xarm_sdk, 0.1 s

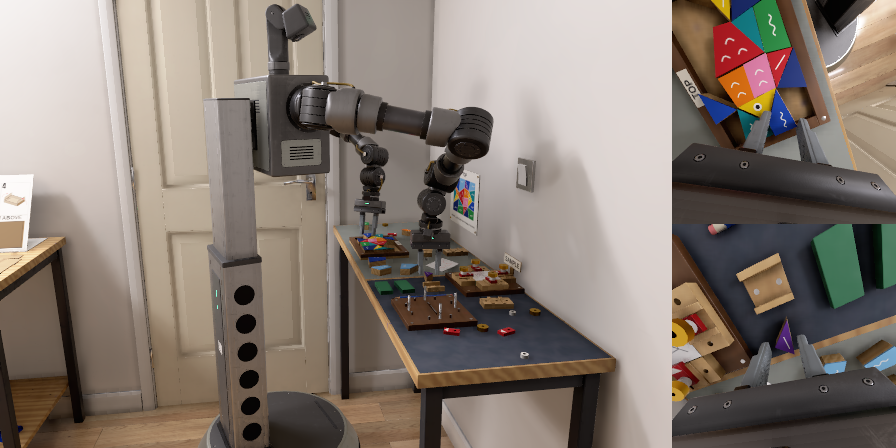R 397 -294 30, 0 0 -100, -89 45 0, 37. L 432 150 44, -17 -12 -98, -60 80 0, 37. Base. Camera -476 -1504 527, 41 88 -23, 90 -43 -1
right.set_servo_cartesian([397.0, -293.5, 30.1, 179.8, 0.2, -116.7])
right.set_gripper_position(287)
left.set_servo_cartesian([432.0, 150.2, 44.2, 180.0, -11.9, -142.9])
left.set_gripper_position(287)
base.move(0.0, 0.0, 0.0)

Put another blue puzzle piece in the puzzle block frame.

right.set_servo_cartesian([396.9, -293.7, 30.1, 179.9, 0.4, -116.7])
right.set_gripper_position(132)
left.set_servo_cartesian([432.0, 150.2, 44.4, 180.0, -12.0, -142.6])
left.set_gripper_position(395)
